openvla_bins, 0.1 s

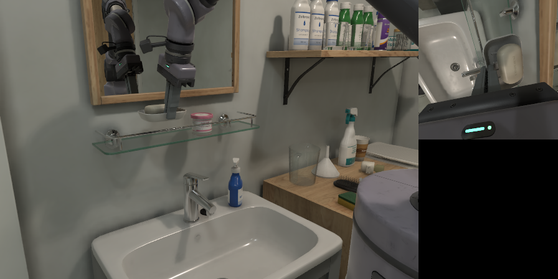R -104 -70 830, -19 85 49, -55 -51 67, 3. Camera 500, -1 -97 -25

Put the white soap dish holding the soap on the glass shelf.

124 130 135 129 128 128 1
